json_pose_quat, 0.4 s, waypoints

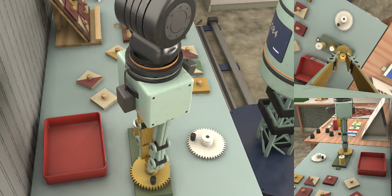R 584 420 78, 0 0 -100, -34 94 0, 25. Camera 650 848 673, -9 -70 -70, -99 12 1
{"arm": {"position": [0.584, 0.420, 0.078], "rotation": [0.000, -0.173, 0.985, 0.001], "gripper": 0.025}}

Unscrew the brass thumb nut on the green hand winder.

{"arm": {"position": [0.584, 0.420, 0.079], "rotation": [0.000, -0.189, 0.982, 0.001], "gripper": 0.035}}
